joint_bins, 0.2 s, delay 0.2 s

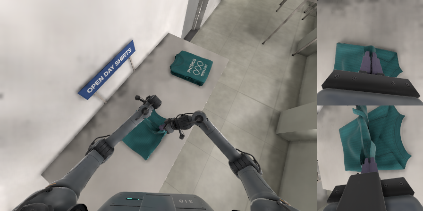R joints 16 27 -41 101 -69 -29 67, 350 -15 915, -2 60 -80, 76 -51 -40, 4. L joints 23 9 -47 81 1 -115 -91, 454 145 916, -5 53 -85, 77 -52 -37, 7. Torso joints 572. Base. Head 2 69. Camera 216 2 1679, 36 1 -93, 3 -100 0

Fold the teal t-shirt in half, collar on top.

131 124 128 105 127 144 118 17 135 118 128 98 126 133 126 18 128 128 128 128 128 128
